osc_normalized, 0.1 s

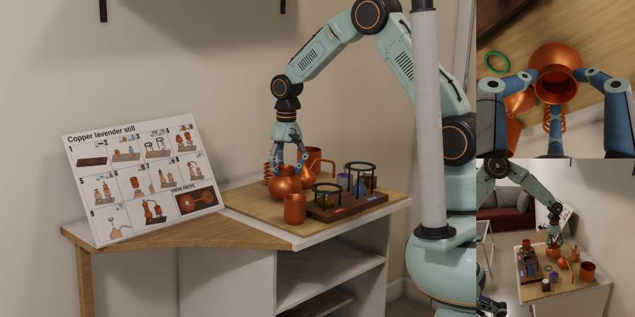R 487 66 101, -1 0 -100, 85 53 0, 54, tips 0 -35 146, 31 18 146, -30 17 146. Base. Camera -761 1359 640, 72 -64 -27, -66 -75 0

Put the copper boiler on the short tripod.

[-0.039, 0.002, 0.099, 0.000, 0.000, 0.000, 0.44, 0.000, 0.000, 0.000, 0.000, 0.000, 0.000, 0.000, 0.000, 0.000, 0.000, 0.000, 0.000]
